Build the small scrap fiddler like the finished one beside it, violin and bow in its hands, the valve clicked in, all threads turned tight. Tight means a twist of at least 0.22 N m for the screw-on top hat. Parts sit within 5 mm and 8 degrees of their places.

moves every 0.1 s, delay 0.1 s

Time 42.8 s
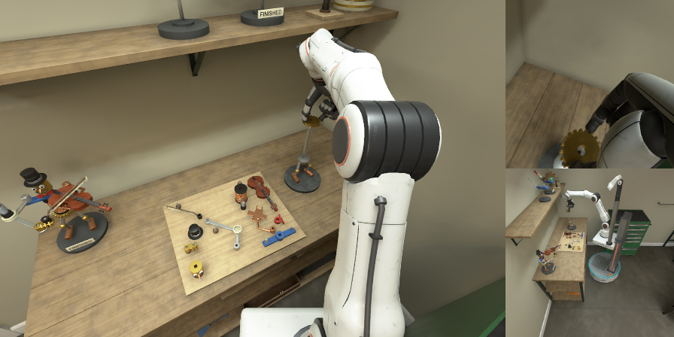C545 R559618439478596516593516532032t522529677i521599678m509564589r486560580l469560572e540546309 E500545

R500501499500498501500
R501503499499498500500
R501503499
R500503499
R500502499
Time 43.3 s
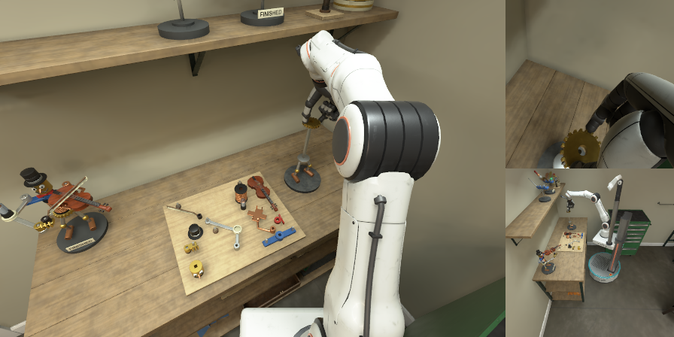C545 R559620439477596515593517534032t520529676i521600678m509564589r486560580l469560572e541546310 E500545

R500502499
R501503499
R500503499
R500503498
R500503498
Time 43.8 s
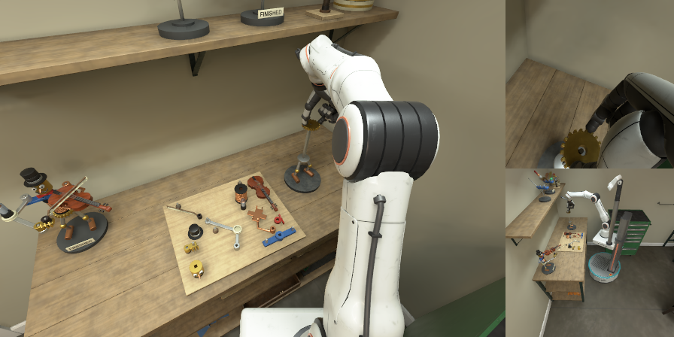C545 R559622439477596515593517534032t520529676i521600678m509564589r486560580l469560572e541546310 E500545

R501503499
R501503499
R500503499
R500503499
R501503499
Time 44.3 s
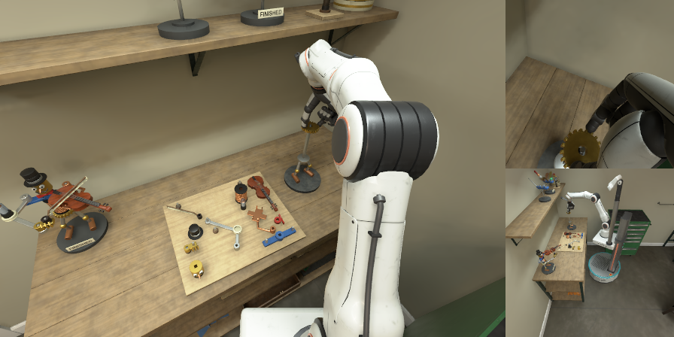C545 R559625439477596515593517534032t520529676i521600678m509564589r486560580l469560572e541546310 E500545

R501501498
hold
hold
R501512499
R501525499501500500500
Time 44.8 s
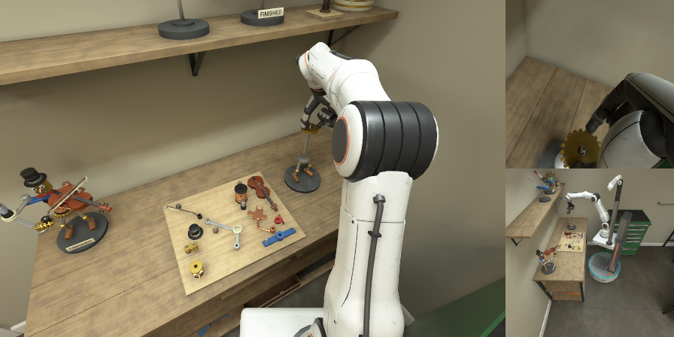C545 R559626439477596515593517534032t520529676i521600678m509564589r486560580l469560572e541547310 E500545

R501533498504500501500
R502531496507501503500
R502531494512502505500t503528493i504473492
R502531494515503505500
R501532494512503504500
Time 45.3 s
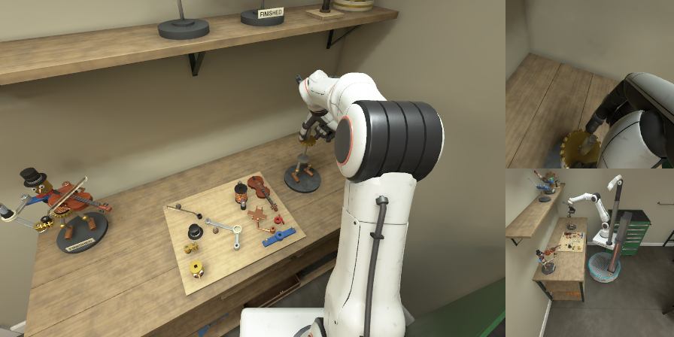C545 R559642439474593525592517535032t520529676i521599678m509564589r486560580l469560572e542545308 E500545

R501531496508502503500
R500531498
R500529498
R500522499
R500513499
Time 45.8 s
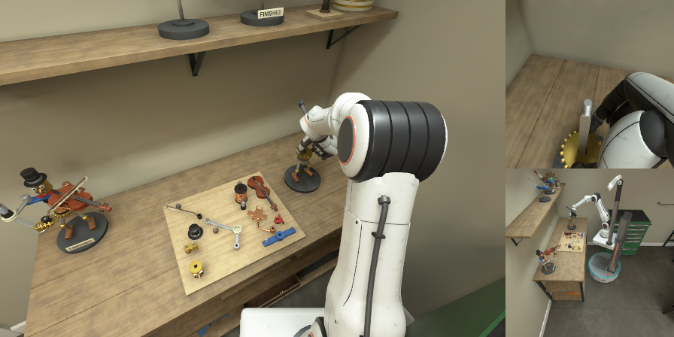C545 R559659438470588537592517535032t520528676i521598677m509564589r486560580l469560572e542546310 E500545

hold
R500500498
hold
hold
Rt502515497i502487497
Rt499500500i500499500
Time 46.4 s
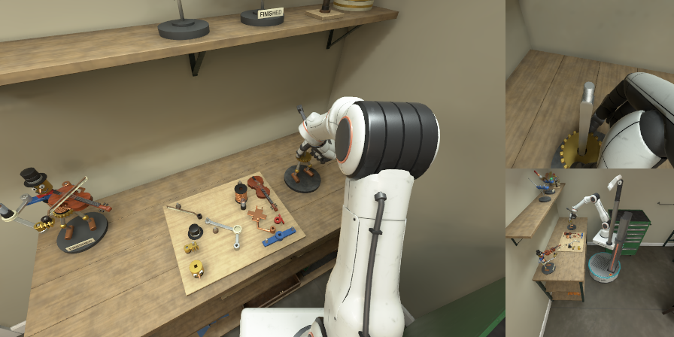C545 R559663438470588537592517534032t520528676i521598677m509564589r486560580l469560572e542547312 E500545

Rt500499500i500501500
Rt500498500i500502500
R500500499t500498500i500502500
Rt500496500i500502500
Rt500492500i500509500m500498506r500500504l501498504
Rt500487500i500514501m500497510r500498505l500498504
Rt501488500m500498512r500497510l501497508
Rt501495500m500500509l500499505
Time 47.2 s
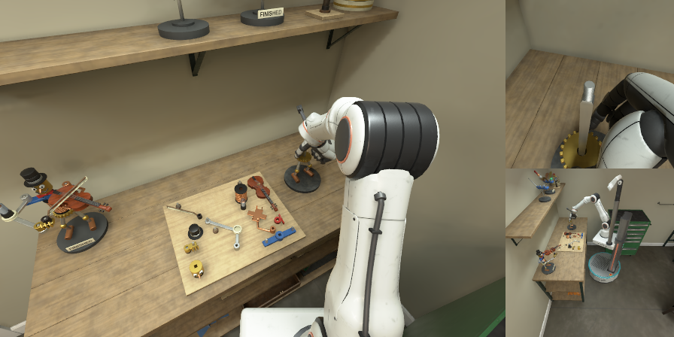C545 R559663438470588537592517534045t520519676i521609678m509562594r486560583l469558575e543548312 E500545

Rt500501500i500502500m500500506r500500505l501500504
Rt500504500m500500504r500500503l501500502
R498493496500499499500r500500503l501500502
R492485491500498497500l500500502
R487479482499496495500r500500502l500500502
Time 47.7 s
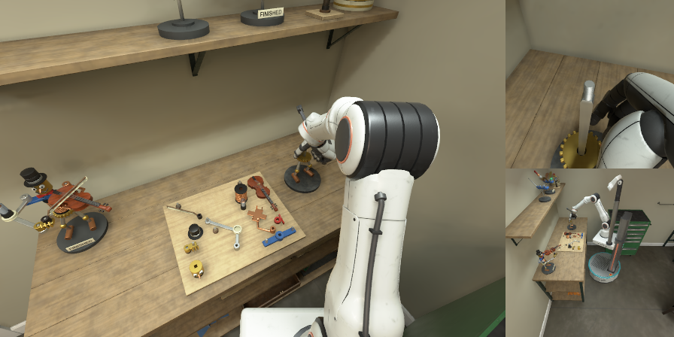C545 R559663438471588537592516535051t521516676i521616678m509561605r486558592l470556582e542547311 E500545

R484478471499496494500
R476485468499497495500l501499501
R461497472499497497500l501499501
R451506477499498498500
R447509479499498498500
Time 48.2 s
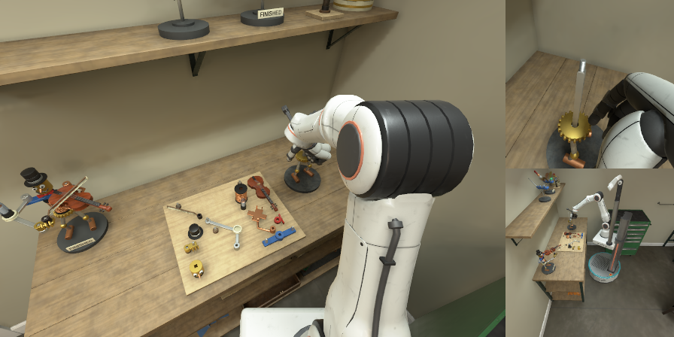C545 R547655425476591535591508540051t521517676i521616678m509562605r486558594l470556584e537540298 E500545

R447508480499498498500
R448509480499498498500
R447510481499498498500
R448512481498498498500
R448514481498497498500
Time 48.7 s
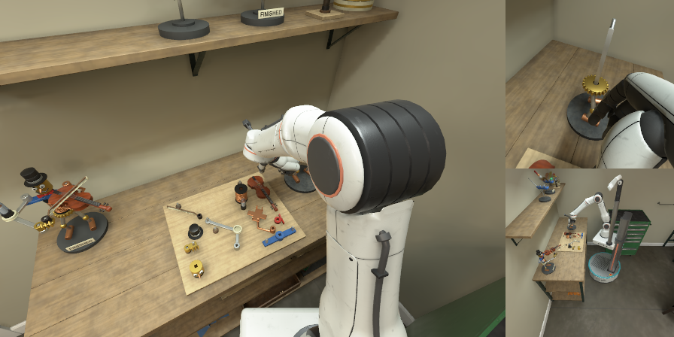C545 R518659414480592534590504543051t521517676i521616678m509562605r486557594l470555584e528539295 E500545

R449517482499497498500
R456517485499497498500
R469515489
R482509493500498500500
R494504496
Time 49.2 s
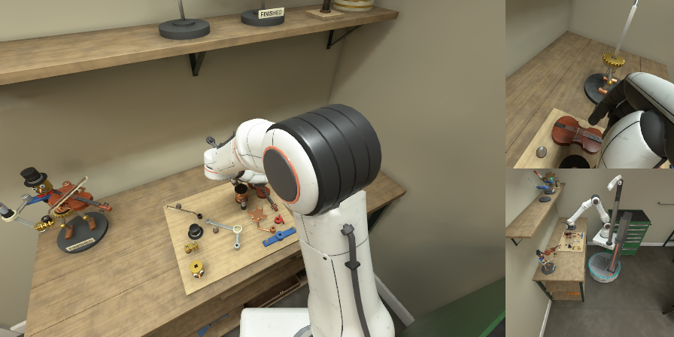C545 R494668406484594531589500546051t521517676i521616678m509562605r486557594l470555584e517543298 E500545

R500500498
R501499499
hold
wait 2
R502499499
hold
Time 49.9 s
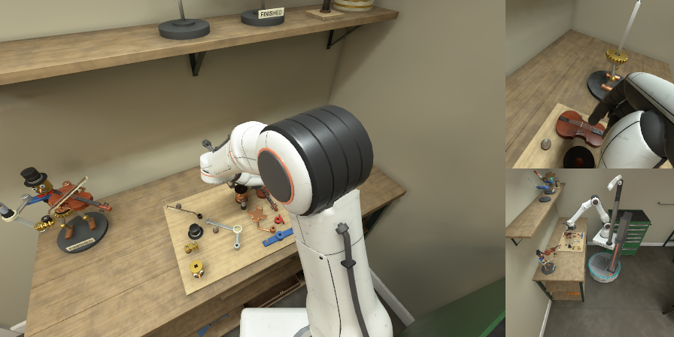C545 R492669405483594531588500547051t521517676i521616678m509562605r486557594l470555584e516543299 E500545

hold
hold
R495504496t500505500i500495500
R489511494t501508500i501493500m500500499r500500499l500500499
R491519495t500502500i500499500m500500501r500499500l500500501
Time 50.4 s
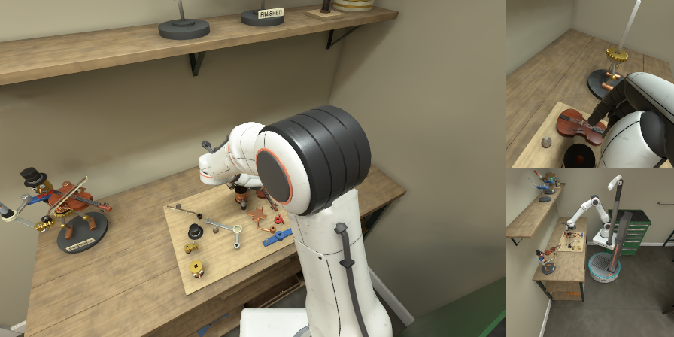C545 R490671404483594531588500547047t521519676i521613678m509562605r486557594l470555584e516543299 E500545

R498524498t500503500i500496500m500501500l500500501
R502522499t500499500i499500500m500500501l500500501
R502515499i500499500
R501507499
hold
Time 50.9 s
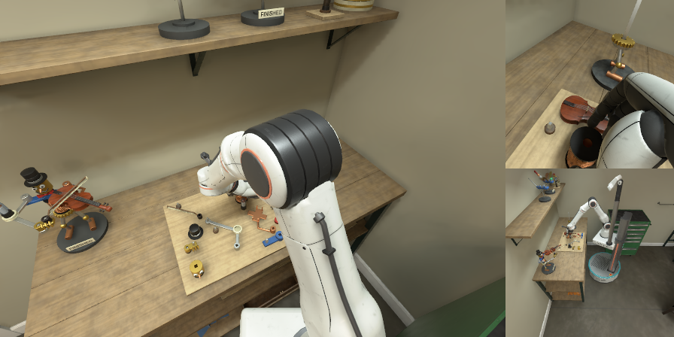C545 R489681403483594531588500547043t522522676i521610678m509562606r486557594l470555585e511548304 E500545

hold
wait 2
Rt500505500i500494500
hold
Rt500505500i500494500
Rt500504500i500494500
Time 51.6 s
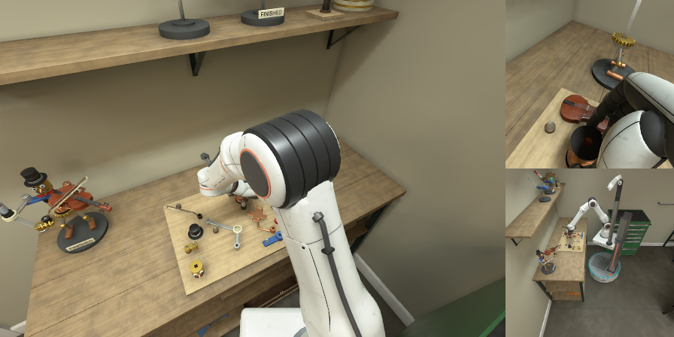C545 R488681404483594531588500547037t522525677i521606678m509562606r486557594l470555585e511548304 E500545

Rt500504500i500494500
Rt500504500i500494500
Rt500504500i500494500
Rt500504500i500494500
Rt500504500i500497500
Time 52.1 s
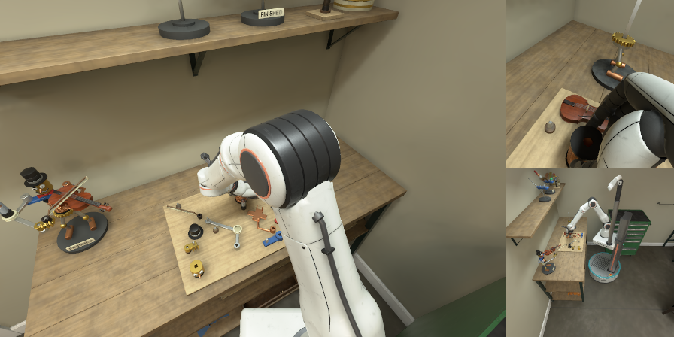C545 R488681404483594531588500547027t522531677i522598679m509561606r486557594l470555585e511548304 E500545

Ri500494498m500500499
Rt501513497i502485496m500500496r500501497l501501497
Rt502523494i503477493m500499495r500500496l501501496
R501497499t502525494i504475493m500500495r500500496
R501493499i503475493m500500495r500500496l501501496
R501488499m500500495r500500496
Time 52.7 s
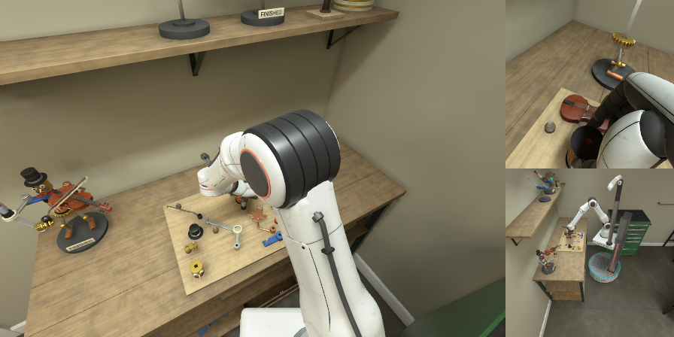C545 R489681403483594531588500547024t522533676i522595678m509561601r486557590l470556581e511548304 E500545

R501484499t502524494m500500496r500500496l501501497
R501479499499500500500m500500496r500501496l500500497
R501474499m500500496r500501496l500500497
R501478499m500500496r499501496l500501497
Rm500501496r499501497l500501497
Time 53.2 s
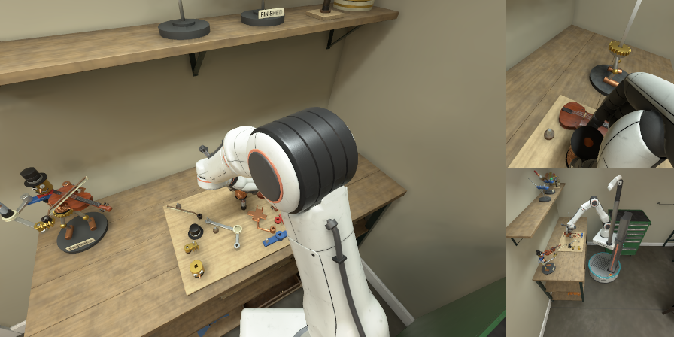C545 R489672403483594531588500547024t522533676i521595678m509561594r486557584l470557576e514544300 E500545

hold
Rm500502498r500502498l500501498
R501497499
R504494501
R509490504r499502499
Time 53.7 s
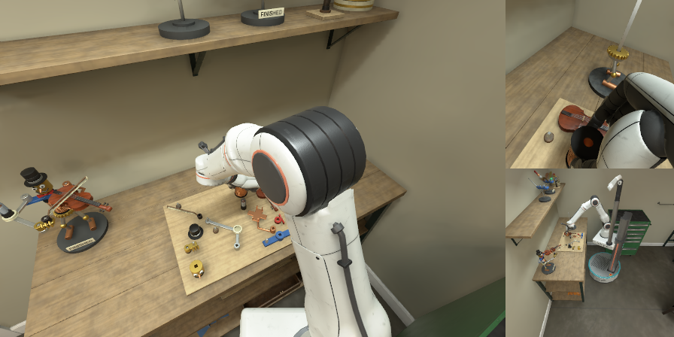C545 R489670403483594530588500547025t522533676i521595678m509563589r486559580l469559573e515544299 E500545

R516483508
R523476512501500500500
R532470517
R541465522
R545461523
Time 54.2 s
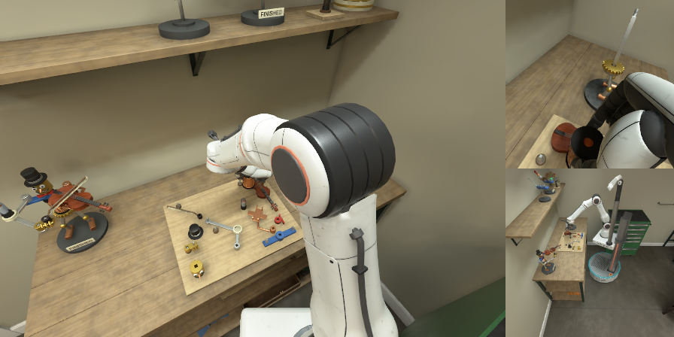C545 R499661409483594531588500547025t522533676i521595678m509564589r485561580l469559572e521541296 E500545

R544457522501500500500
R542454521
R541452520
R541451520
R540450520
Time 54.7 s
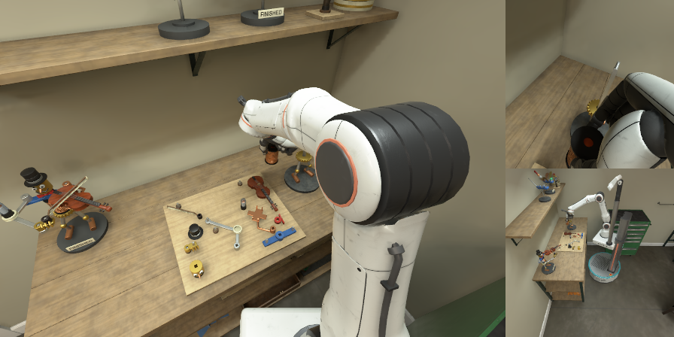C545 R522638422483593531588500548025t522533676i521595678m509564589r485561580l469559572e531537291 E500545

R539452519
R539451519
R540453519
R544456521
R540472517
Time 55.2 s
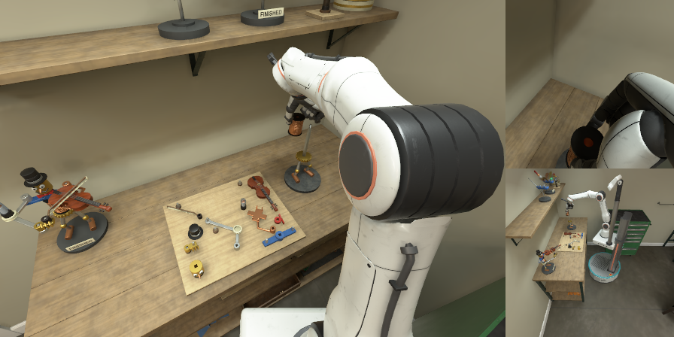C545 R544612433483593531588500547025t522533676i521595678m509564589r485561580l469559572e536537291 E500545

R529496510
R517508504
R507506501
hold
hold
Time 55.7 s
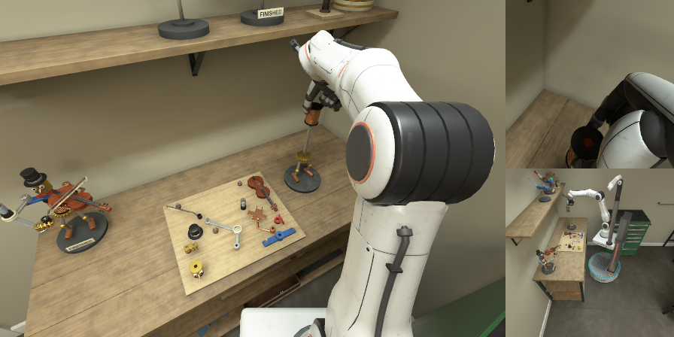C545 R557608439483593531588500547025t522533676i521595678m509564589r485561580l469559572e539539296 E500545

hold
hold
R499498498t501524494
hold
hold
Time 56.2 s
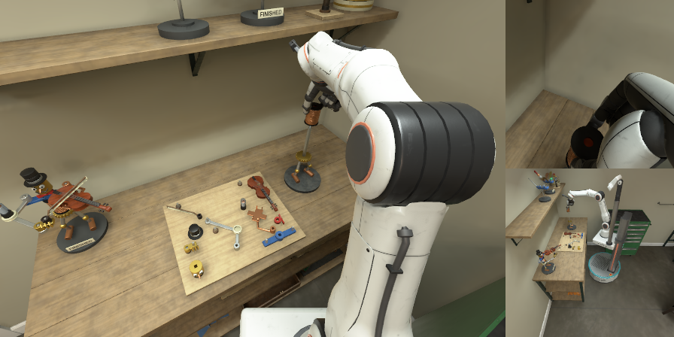C545 R557608439484593532588499547025t521533676i521595678m509564589r485561580l469559572e539539296 E500545

R500498499500499500500
hold
hold
R501500498
R501502498
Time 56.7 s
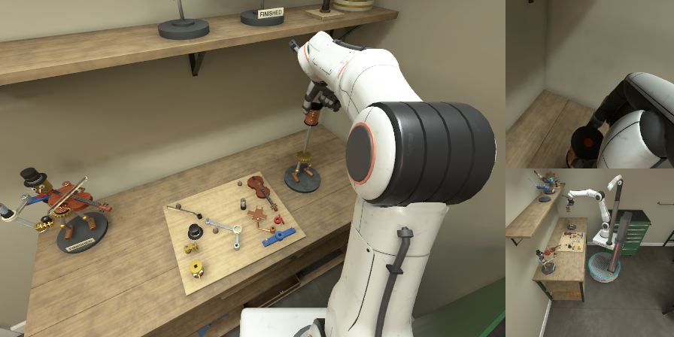C545 R557608439484593532588499548025t521533676i521595678m509564589r485561580l469559572e539539295 E500545

R500503499501500501500
R500503499
R501504498
R501504498
R500503499
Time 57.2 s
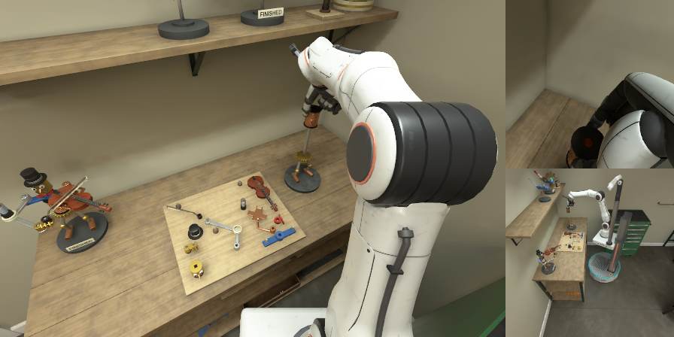C545 R557610439483593532588500548025t521533676i521595678m509564589r485561580l469559572e539539295 E500545

R500503499
R500503499
R501504498
R501504498
R501504499
